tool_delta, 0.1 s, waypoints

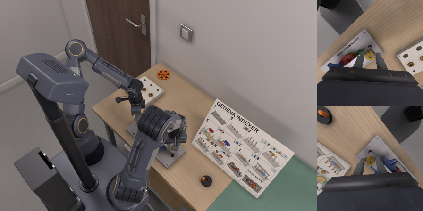R 78 1182 660, 0 100 0, -100 0 -7, 34. L -111 1184 854, 0 100 0, -2 0 100, 34. Base. Camera 1292, 0 79 61, 100 0 0

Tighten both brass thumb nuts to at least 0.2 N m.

R500500499500500497500 L500500499500500498500 B500499500
